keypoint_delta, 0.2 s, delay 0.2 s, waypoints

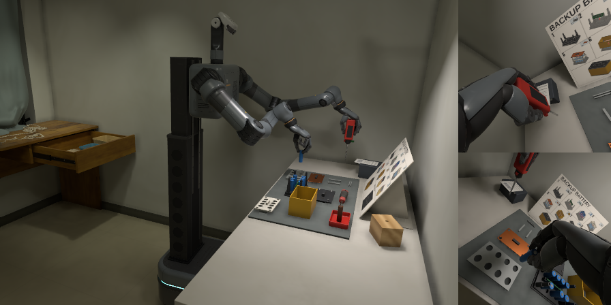R 374 448 1632, 0 100 1, 96 0 -29, 9, tips 16 35 123, 25 62 124, 6 59 124, -14 42 56. L 642 370 1734, 2 100 1, -98 2 17, 36, tips 13 -21 123, 26 -72 125, 6 -74 125, -14 -67 121. Base. Camera 613, 1 28 96, 100 -3 0

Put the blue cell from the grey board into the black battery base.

R481500454510500497492500504t502513496i499492498m500494497r500500500 L499499500514499497485499502t506468490i498520494m500514495r500500500 B500500500
